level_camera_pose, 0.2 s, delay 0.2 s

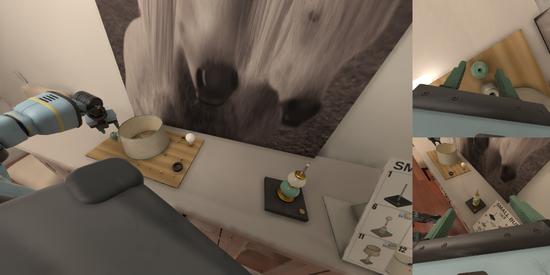R 415 40 22, -40 56 73, 71 -31 63, 110. L -499 442 580, -18 91 37, 89 -1 45, 60. Base. Head 35 41. Camera 507, 0 65 76, 100 0 0
R604510256460556573571469563110 L375611395482591537589499545060 B500500500 E500500

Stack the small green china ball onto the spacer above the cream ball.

L375619395
